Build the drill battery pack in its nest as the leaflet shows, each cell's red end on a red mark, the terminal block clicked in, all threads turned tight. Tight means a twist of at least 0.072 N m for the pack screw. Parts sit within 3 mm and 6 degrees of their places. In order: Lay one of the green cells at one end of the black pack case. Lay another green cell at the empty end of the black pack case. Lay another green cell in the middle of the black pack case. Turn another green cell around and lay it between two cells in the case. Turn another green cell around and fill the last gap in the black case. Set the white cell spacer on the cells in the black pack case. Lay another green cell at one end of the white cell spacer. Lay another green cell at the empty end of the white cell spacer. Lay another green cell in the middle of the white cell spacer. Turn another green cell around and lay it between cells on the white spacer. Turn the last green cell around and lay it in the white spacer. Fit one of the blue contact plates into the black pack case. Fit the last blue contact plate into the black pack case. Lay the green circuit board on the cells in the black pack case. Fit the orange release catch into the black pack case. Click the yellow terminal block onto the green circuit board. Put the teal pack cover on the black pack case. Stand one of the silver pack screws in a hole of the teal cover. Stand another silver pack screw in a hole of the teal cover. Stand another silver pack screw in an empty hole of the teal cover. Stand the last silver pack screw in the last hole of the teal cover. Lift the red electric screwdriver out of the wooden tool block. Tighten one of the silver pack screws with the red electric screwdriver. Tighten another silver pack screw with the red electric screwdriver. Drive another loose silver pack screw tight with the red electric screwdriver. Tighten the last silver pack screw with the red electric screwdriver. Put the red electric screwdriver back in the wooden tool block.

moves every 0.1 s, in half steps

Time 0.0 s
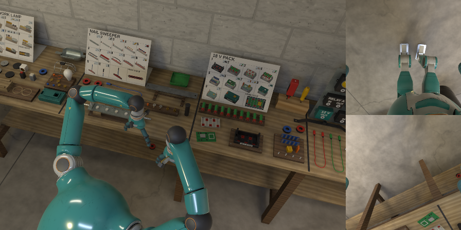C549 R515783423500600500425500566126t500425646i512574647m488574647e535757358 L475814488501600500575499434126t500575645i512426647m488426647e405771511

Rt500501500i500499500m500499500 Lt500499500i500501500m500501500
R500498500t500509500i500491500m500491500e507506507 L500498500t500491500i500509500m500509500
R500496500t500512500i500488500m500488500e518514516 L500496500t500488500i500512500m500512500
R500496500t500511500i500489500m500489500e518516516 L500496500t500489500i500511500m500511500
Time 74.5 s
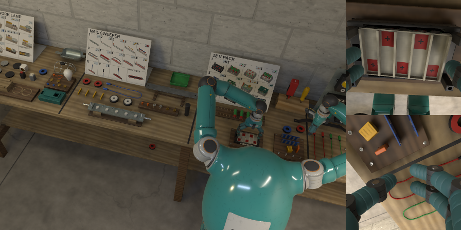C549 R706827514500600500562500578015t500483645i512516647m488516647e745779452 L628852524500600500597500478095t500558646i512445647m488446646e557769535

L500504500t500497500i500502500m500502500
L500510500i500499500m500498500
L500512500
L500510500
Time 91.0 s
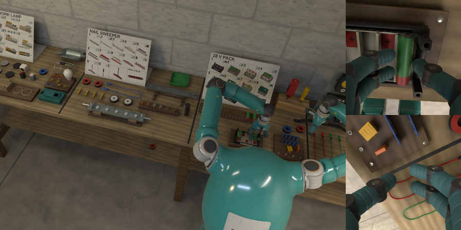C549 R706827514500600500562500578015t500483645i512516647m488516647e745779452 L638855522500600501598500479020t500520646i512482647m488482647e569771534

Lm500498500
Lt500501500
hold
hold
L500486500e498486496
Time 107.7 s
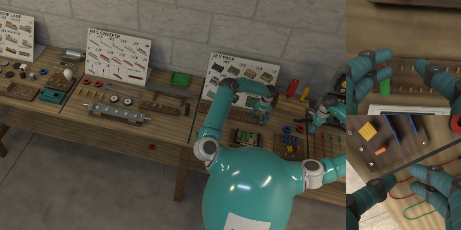C549 R706827514500600500562500578015t500483645i512516647m488516647e745779452 L646851553500600499403500523024t500521646i512480647m488480647e582764528

L564504572
L546504553
L527502533
L512500516
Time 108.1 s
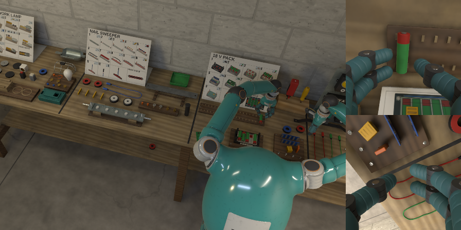C549 R706827514500600500562500578015t500483645i512516647m488516647e745779452 L656852565500600500403500523024t500521646i512480647m488480647e594777526

hold
L499500501501500499500
hold
hold
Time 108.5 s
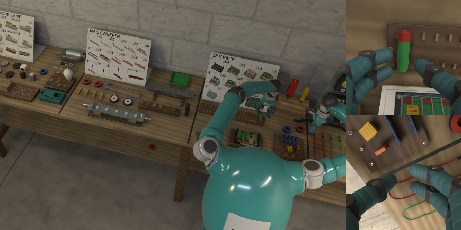C549 R706827514500600500562500578015t500483645i512516647m488516647e745779452 L656852565501600500403501523024t500521646i512480647m488480647e594777526

L501508501
L500518500
L500532500
L499538501
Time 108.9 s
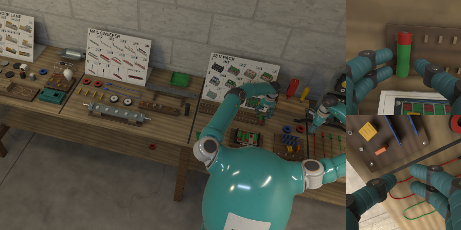C549 R706827514500600500562500578015t500483645i512516647m488516647e745779452 L656857565501600500403501523024t500521646i512480647m488480647e594779527

L500534500
L500524500
L500514500
L500506500
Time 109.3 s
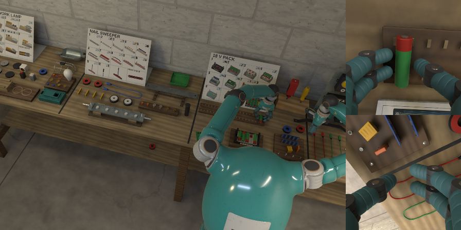C549 R706827514500600500562500578015t500483645i512516647m488516647e745779452 L656862565501600500403501523024t500521646i512480647m488480647e595782527

L500502500
Lt500495500i500505500m500505500
Lt500494500i500506500
Lm500505500
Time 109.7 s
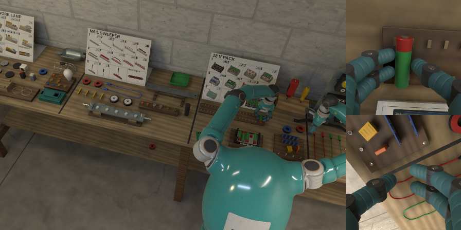C549 R706827514500600500562500578015t500483645i512516647m488516647e745779452 L656862565501600500403501523017t500517646i512483647m488483647e595783527

Lt500494500i500506500m500506500
Lt500498499i500502499m500502499
Lt500495498i500504498m500504498
Lt500493496i500506497m500505497
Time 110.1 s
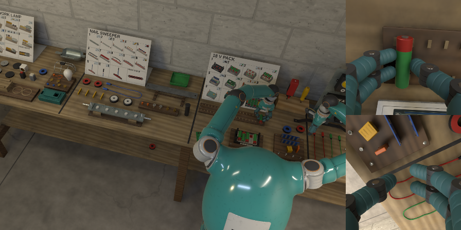C549 R706827514500600500562500578015t500483645i512516647m488516647e745779452 L656862565501600500403501523014t500516646i512485647m488484647e595783527

Lt500493497m500505498
Lt500493497m500505498
hold
hold
L499488499500502500500
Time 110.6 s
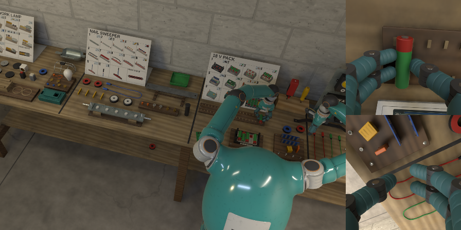C549 R706827514500600500562500578015t500483645i512516647m488516647e745779452 L656862565501600500403501523013t500515645i512485646m488485646e595783527

L498474496500506500500
L495466490500520500500
L491468483500538500500
L483472474500558500500
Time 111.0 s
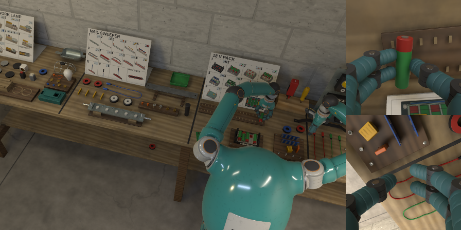C549 R706827514500600500562500578015t500483645i512516647m488516647e745779452 L655856563501600500407501537013t500515645i512485646m488485646e592777528

L482476464500576500500
L478482458500588500500
L476486456500594500500
L474486454500596500500
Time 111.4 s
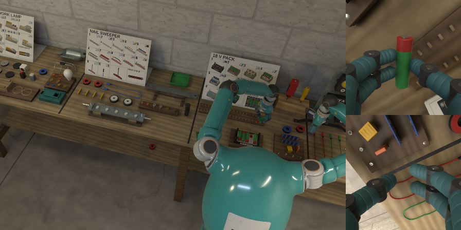C549 R706827514500600500562500578015t500483645i512516647m488516647e745779452 L650852555501600501447500585013t500515645i512485646m488485646e583771530

L476488456500596500500e462478506
L476488456500596500500e465482506
L476488456499596501500e465488506
L476486456500596500500e468490506
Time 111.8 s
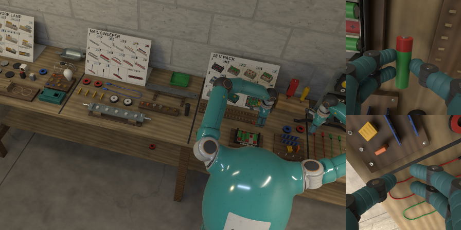C549 R706827514500600500562500578015t500483645i512516647m488516647e745779452 L644849544501600501525499597013t500515645i512485646m488485646e575767531

L474488457500596500500
L476488456499596501500
L476488456499596501500
L476490456500596500500
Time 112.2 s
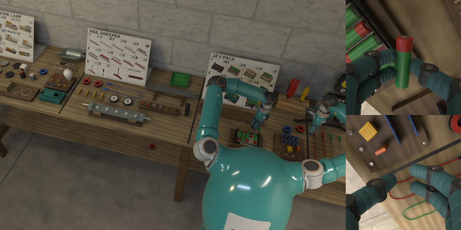C549 R706827514500600500562500578015t500483645i512516647m488516647e745779452 L639846534500600501583499556013t500515645i512485646m488485646e568766532

L474490457500596500500e473496503
L476494459500590500500e477494501
L479500461499584501500
L485510470499566501500
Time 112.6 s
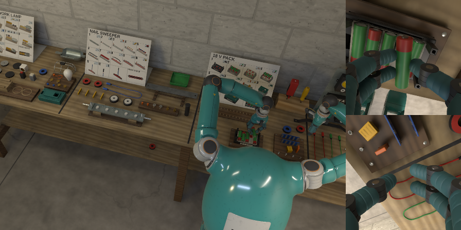C549 R706827514500600500562500578015t500483645i512516647m488516647e745779452 L634846525500600501600500494013t500515645i512485646m488485646e563765533

L489518479500546500500
L494524489500526500500
L498524496
L499516499499502501500
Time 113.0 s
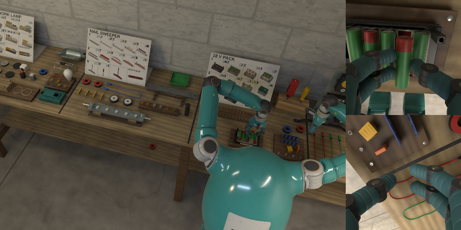C549 R706827514500600500562500578015t500483645i512516647m488516647e745779452 L633850523500600501598500478013t500515645i512485646m488485646e563768534

hold
L500500500500500500500
hold
L500502500
L500504500
L501508499
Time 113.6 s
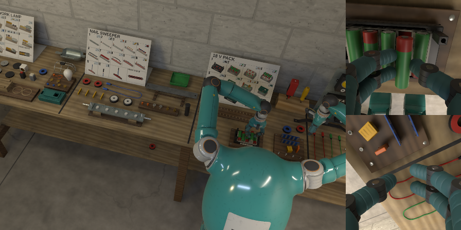C549 R706827514500600500562500578015t500483645i512516647m488516647e745779452 L633851523500600500597500477013t500515645i512485646m488485646e563769534

L501508499
L500506500
hold
L500502500
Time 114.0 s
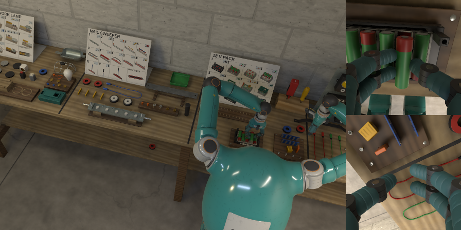C549 R706827514500600500562500578015t500483645i512516647m488516647e745779452 L633853523500600501597500477013t500515645i512485646m488485646e563770534

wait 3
L499500499t500495498i500504499m500504499
Lt500498500i500501500m500501500
Lt500501500i500499500m500499500
Lt500502500i500498500m500498500
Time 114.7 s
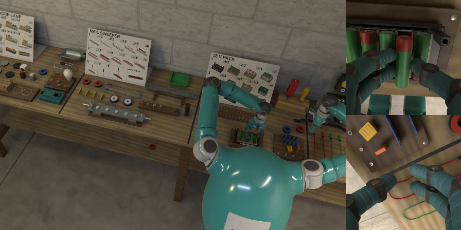C549 R706827514500600500562500578015t500483645i512516647m488516647e745779452 L633853523500600501597500477016t500516646i512484647m488484647e563770534

Lt500503500i500497500m500497500
Lt500504500i500496500m500497500
hold
Lt500503500
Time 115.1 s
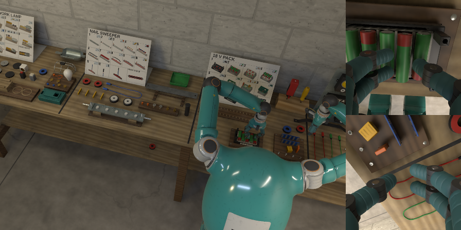C549 R706827514500600500562500578015t500483645i512516647m488516647e745779452 L633853523500600501597500478023t500520646i512480647m488481647e563770534

Lm500499500
hold
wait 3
L501500501t500498500i500502500m500502500
L502498504t500495500i500505500m500505500
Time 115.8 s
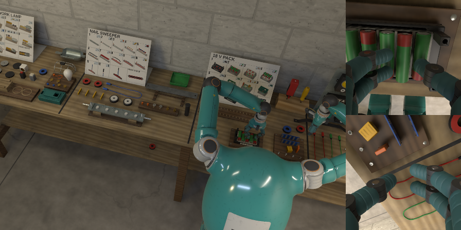C549 R706827514500600500562500578015t500483645i512516647m488516647e745779452 L633853523500600501597500478024t500521646i512480647m488480647e563770534

L500498503500502500500t500495500i500505500
Lt500497499i500502499m500502499
L500504500t500494498i500505499m500504499
L500506500t500498500i500502500m500501500
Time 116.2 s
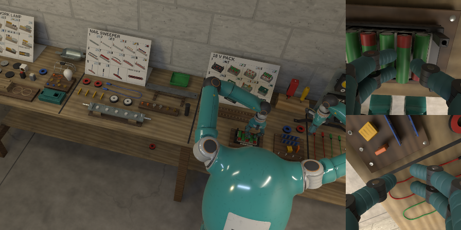C549 R706827514500600500562500578015t500483645i512516647m488516647e745779452 L633853523500600501597500477014t500516645i512485646m488485646e563770535

Lt500496499i500504499m500503499
Lt500498501i500504501m500503501
Lt500497501m500504501
Lt500497501i500504501m500503501
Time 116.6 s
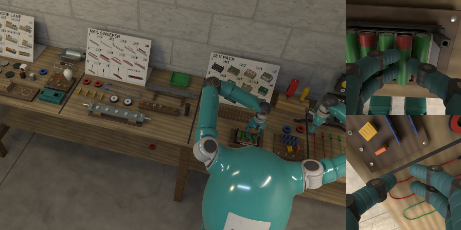C549 R706827514500600500562500578015t500483645i512516647m488516647e745779452 L633853523500600501597500477007t500512645i512489647m488488647e563770535

Lt500496500i500505500m500505500
Lt500495500i500506500m500506500
Lt500495500m500501500
Lt500498498i500503498m500502498
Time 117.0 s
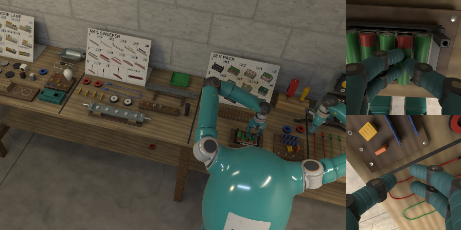C549 R706827514500600500562500578015t500483645i512516647m488516647e745779452 L633853523500600501597500477000t500508646i512493648m488491648e563770535

Lt500496497i500504497m500504497
hold
L501502501m500503499
L502502504
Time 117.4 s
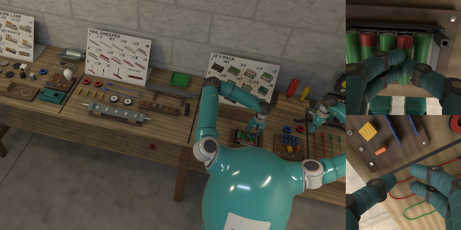C549 R706827514500600500562500578015t500483645i512516647m488516647e745779452 L633853524500600501597500477000t500507644i512494646m488492646e563770535

L503502506
L502502507t500498499
L502500504t500502500i500498500m500499500
L499496501t500508502i500492501m500493501
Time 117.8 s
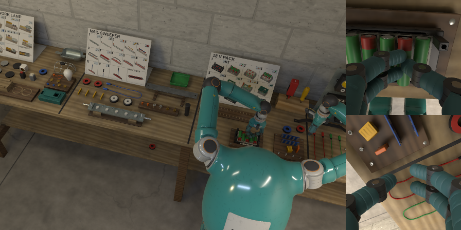C549 R706827514500600500562500578015t500483645i512516647m488516647e745779452 L633853525500600500597500477000t500506644i512495645m488493646e563771535

L498492496t500512502i500488501m500490501
L498490493t500511502i500489501m500490501
L500494494m500494500
Lt500503500
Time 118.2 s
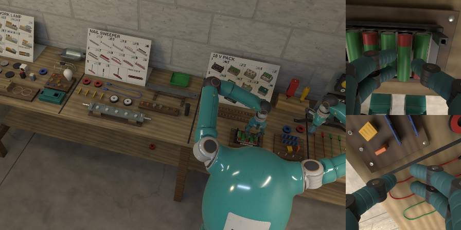C549 R706827514500600500562500578015t500483645i512516647m488516647e745779452 L633851524500600501597500477018t500518646i512483646m488483647e563770534

hold
hold
L501498499t500497500i500503500m500504500
L501498499500498500500t500497499i500502499m500502499
Lt500497500i500503500m500503500
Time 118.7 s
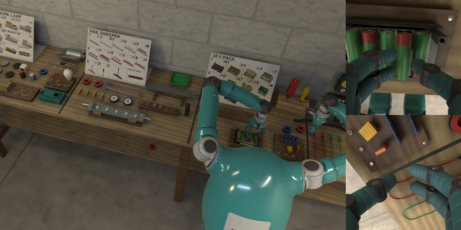C549 R706827514500600500562500578015t500483645i512516647m488516647e745779452 L633851523500600501597500478015t500517645i512484646m488484646e563769534

L501502501t500498500
L500508500t500495498i500504499m500503499
L500514500t500499500i500501500m500501500
L500512500
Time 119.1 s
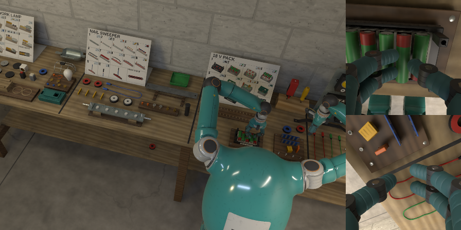C549 R706827514500600500562500578015t500483645i512516647m488516647e745779452 L633853523500600501597500477010t500514645i512487646m488486646e563770535

Lt500502501
hold
Lt500497500i500503500m500503500
Lt500496500i500504500m500504500
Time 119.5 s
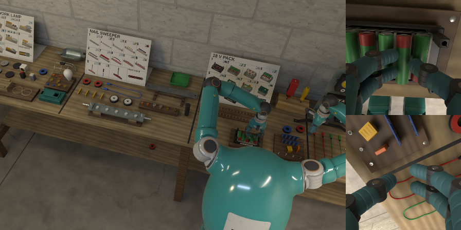C549 R706827514500600500562500578015t500483645i512516647m488516647e745779452 L633853523500600501597500478009t500513645i512487646m488487646e563771535

Li500504500
Lt500496500i500504500m500504500
Lt500496500i500504500m500504500
Li500504500m500504500
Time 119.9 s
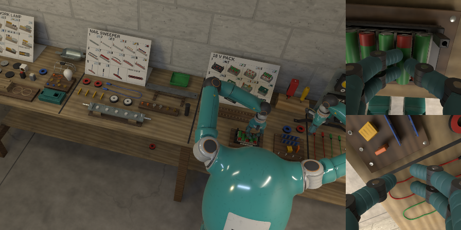C549 R706827514500600500562500578015t500483645i512516647m488516647e745779452 L633853523500600501597500478001t500509645i512492646m488491647e563771535

Lt500501500i500505500m500499500
Lt500499499i500501499m500501499
Lt500495498i500503498m500504498
hold
hold
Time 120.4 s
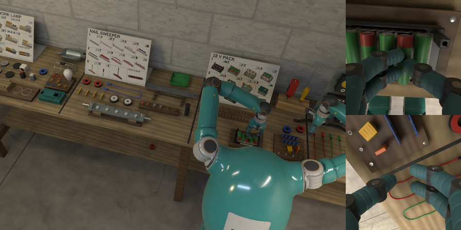C549 R706827514500600500562500578015t500483645i512516647m488516647e745779452 L633853523500600501597500478000t500507644i512493646m488491646e563771535

L501500501
L502502504
L502502507
L502502507m500503499
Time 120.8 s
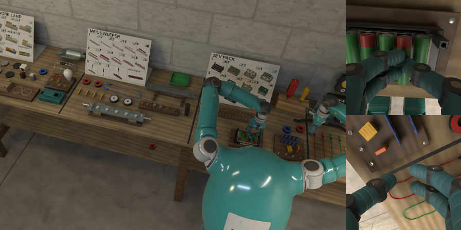C549 R706827514500600500562500578015t500483645i512516647m488516647e745779452 L633853524500600501597500477000t500506644i512494645m488492646e563771535

L502500504t500502500i500498500m500499500
L500496500t500509501i500492501m500493501
L498490496t500513501i500489501m500489501
L497488492t500511501i500490501
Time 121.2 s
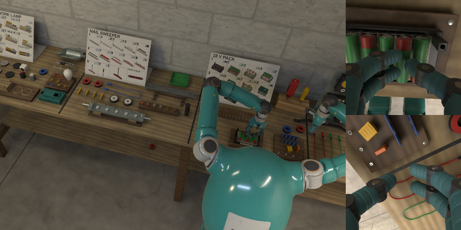C549 R706827514500600500562500578015t500483645i512516647m488516647e745779452 L633852524500600501597500478007t500512645i512488646m488488646e563770535

L498492493t500507501
L500498497
hold
hold
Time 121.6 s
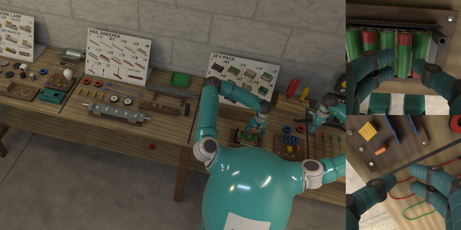C549 R706827514500600500562500578015t500483645i512516647m488516647e745779452 L633851523500600501597500478019t500519646i512482646m488483646e563770534

R490510502500494500500 L500488500
R476522505500486500500 L496474502500496500500
R455540510500474500500e493510531 L482470502500486500500e477474492
R435558514500462500500e489516544 L463476502500474500500t500504500i500496500m500496500
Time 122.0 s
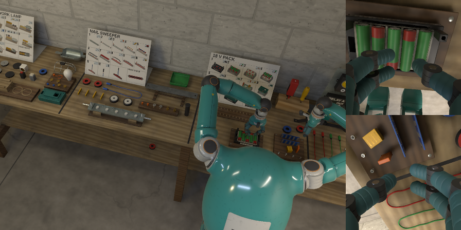C549 R699834516500600500550500586015t500483645i512516647m488516647e744781455 L631846524500600501599500485020t500519646i512482647m488482646e561767534

R427564517501458501500e484526556 L439490507500454500500t500507500i500493500m500493500
R430564517501460501500 L418504509500436500500t500506500
R447550511500468500500 L396514510500420500500
R466526507500480500500 L382514511501410499500
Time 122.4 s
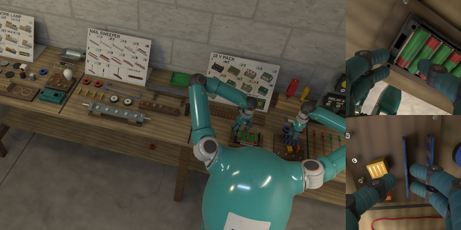C549 R686846519500600500526500597015t500483645i512516647m488516647e740787467 L611847526501600501594499535032t500525646i512476647m488476646e544763532

R485512502500492500500 L377518509500406500500e383494468
L373520511499402501500e384498458
L376520511499402501500e380506450
L380518512500406500500e386514441
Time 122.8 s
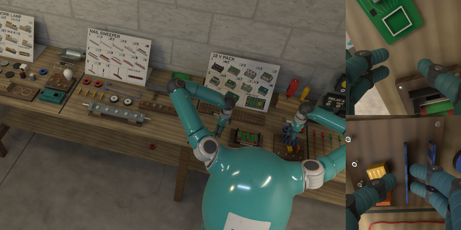C549 R685847519500600500524500597015t500483645i512516647m488516647e740788469 L584851528501600501547499588033t500526646i512475647m488476646e518764523

L389518512500412500500
L401516510499422501500
L429512506499446501500
L458506505500468500500
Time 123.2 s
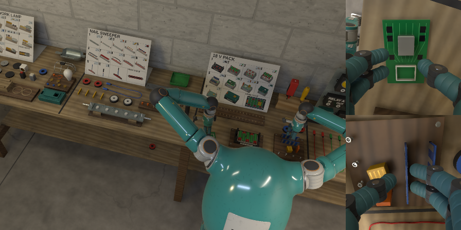C549 R685847519500600500524500597015t500483645i512516647m488516647e740788469 L565854530501600501499499600033t500526646i512475647m488476646e499768510

L482502502500484500500
hold
hold
hold
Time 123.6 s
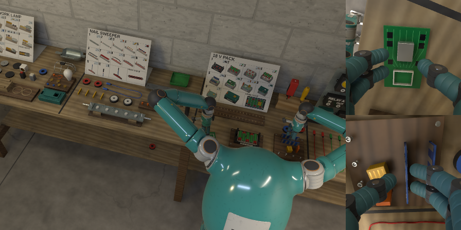C549 R685847519500600500524500597015t500483645i512516647m488516647e740788469 L564854530501600501495500600033t500526646i512475647m488476646e497769508

Lt500503501i500498501m500497501
Lt500514504i500486504m500486504
Lt500530505i500471504m500471504
Lt500542500i500458500m500459500
Lt500534497i500465497m500463497
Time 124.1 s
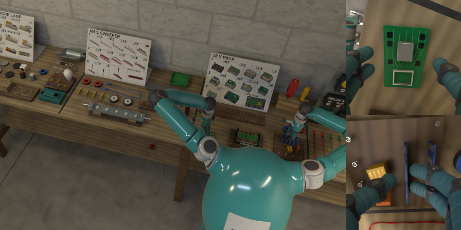C549 R685847519500600500524500597015t500483645i512516647m488516647e740788469 L564854530501600501495499600085t500552651i512450651m488450651e497769508

Lt500523495i500476496m500476496
Li500489497m500489497
hold
hold
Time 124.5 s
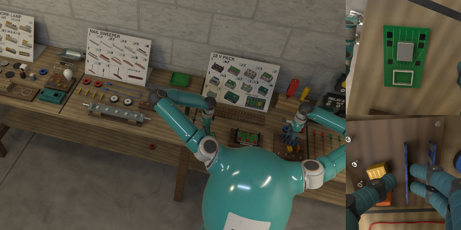C549 R685847519500600500524500597015t500483645i512516647m488516647e740788469 L564854530501600501495499600126t500574646i512427647m488427647e497769508

R504508501 Lt500498500i500501500m500501500
R507518504 Lt500494501i500504501m500504501
R510530504500502500500 Lt500496500i500505500m500505500
R510538504 Lt500497499
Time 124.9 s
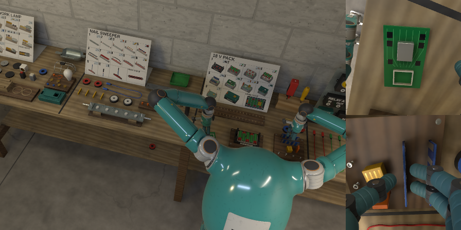C549 R687850520500600500524500597015t500483645i512516647m488516647e740790468 L564854530501600501495499600123t500570647i512430648m488430648e497769508

R506534503 Lt500498499i500502499m500503499
R501526501 Lt500497499i500503499m500503499
R500514500 Lt500497500i500503500m500504500
Lt500497500i500504500
